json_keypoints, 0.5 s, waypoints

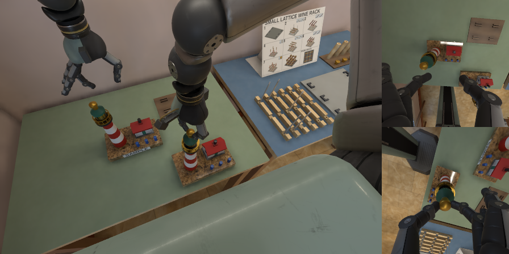R 366 -118 1097, 0 0 -100, 91 41 0, 18, tips 0 -19 145, 23 78 145, 0 17 146, -23 80 145. L 585 75 1165, 0 1 -100, 0 -100 -1, 55, tips 0 37 145, 23 -102 129, 0 -36 147, -23 -103 129. Base. Head -21 57. Camera 120 -26 1530, 50 -19 -84, -36 -93 0
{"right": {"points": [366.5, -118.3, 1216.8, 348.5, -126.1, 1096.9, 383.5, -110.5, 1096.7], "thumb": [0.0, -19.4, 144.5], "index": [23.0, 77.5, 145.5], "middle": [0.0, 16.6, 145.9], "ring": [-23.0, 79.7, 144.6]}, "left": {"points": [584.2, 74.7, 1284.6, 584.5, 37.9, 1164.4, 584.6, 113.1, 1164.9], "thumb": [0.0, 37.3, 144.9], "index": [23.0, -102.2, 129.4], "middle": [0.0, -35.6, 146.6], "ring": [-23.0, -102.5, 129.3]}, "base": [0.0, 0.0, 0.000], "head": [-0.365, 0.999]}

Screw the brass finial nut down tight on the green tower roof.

{"right": {"points": [366.3, -118.4, 1217.1, 350.6, -131.4, 1097.1, 382.1, -105.8, 1097.1], "thumb": [0.0, -20.4, 144.5], "index": [23.0, 77.8, 145.3], "middle": [0.0, 17.7, 145.9], "ring": [-23.0, 79.9, 144.8]}, "left": {"points": [584.1, 74.6, 1284.6, 584.4, 37.4, 1164.4, 584.5, 113.4, 1164.9], "thumb": [0.0, 38.2, 144.9], "index": [23.0, -102.1, 129.5], "middle": [0.0, -35.9, 146.7], "ring": [-23.0, -101.8, 129.8]}, "base": [0.1, -0.1, 0.000]}
